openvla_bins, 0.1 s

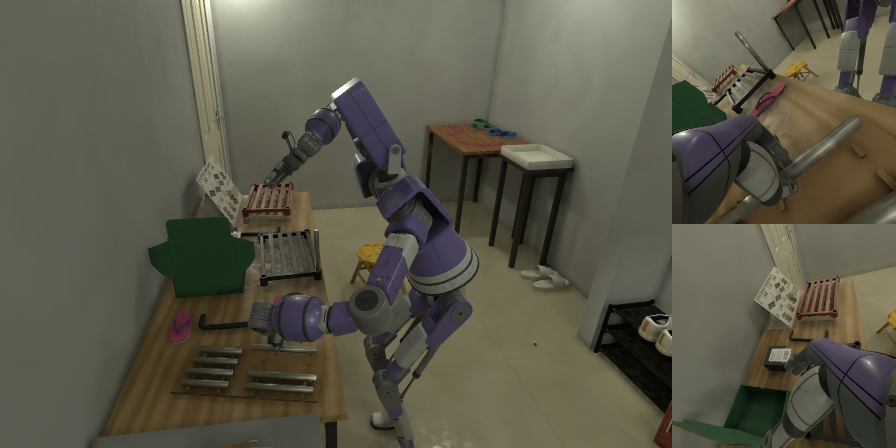R -252 -153 1553, -69 72 -5, -15 -8 99, 96, tips 15 -12 123, 21 106 124, 4 106 125, -13 107 122. L -177 373 1286, -6 90 44, -10 44 -90, 14, tips 16 -32 124, 21 -61 125, 4 -60 125, -12 -59 121. Base. Camera 955, -1 -90 -43

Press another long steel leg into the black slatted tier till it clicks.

128 128 128 128 128 128 255 128 128 128 128 128 128 128 128 128 128 128 128 125 113 140 130 123 138 0 128 128 128 128 129 128 128 128 128 128 128 128 128 128 128
